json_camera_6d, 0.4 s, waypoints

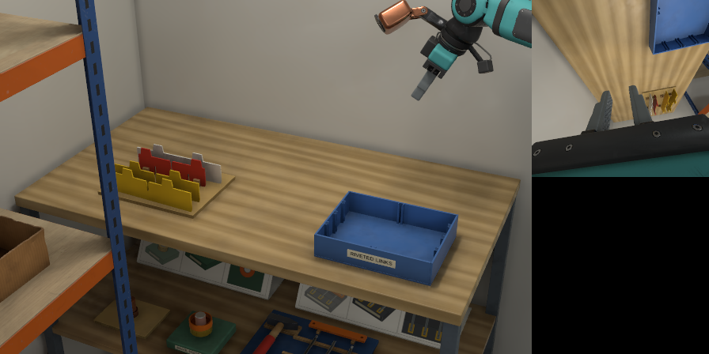R 329 -184 1719, -40 69 60, -42 44 -79, 27. Camera 944, -2 -88 -48
{"arm": {"position": [0.329, -0.184, 1.719], "rotation": [0.813, 0.571, -0.115, -0.424, 0.443, -0.790], "gripper": 0.027}}

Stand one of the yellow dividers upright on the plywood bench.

{"arm": {"position": [0.163, -0.143, 1.738], "rotation": [0.583, 0.802, 0.132, -0.431, 0.443, -0.786], "gripper": 0.027}}
